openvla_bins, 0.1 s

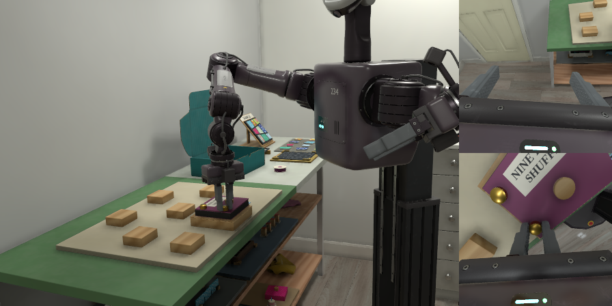R -14 148 1318, 5 98 20, 89 -13 43, 19. L 233 -2 742, -83 48 30, 36 3 93, 110. Base. Camera 491, -5 -98 -20

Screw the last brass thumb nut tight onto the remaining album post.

128 128 128 130 168 136 0 128 128 128 128 128 128 255 128 128 128
